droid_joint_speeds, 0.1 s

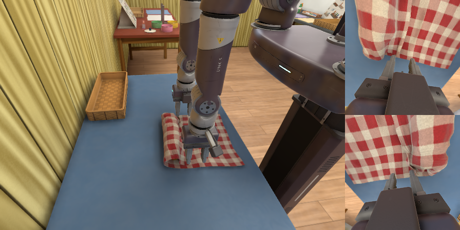R joints -12 46 46 88 2 0 -81, 363 -126 37, 0 0 -100, 100 0 0, 38. L joints -14 46 44 90 8 1 -84, 363 113 42, 0 0 -100, -100 0 0, 39. Torso joints 838. Base. Camera 491 468 509, -11 -77 -63, -99 12 3

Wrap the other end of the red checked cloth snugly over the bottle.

[-0.14, -0.33, 0.36, 0.50, -0.06, -0.54, 0.20, 0.52, -0.19, -0.27, 0.29, 0.55, -1.37, -0.58, 1.57, 0.51, 0.006, 0.000, 0.000, 0.00]
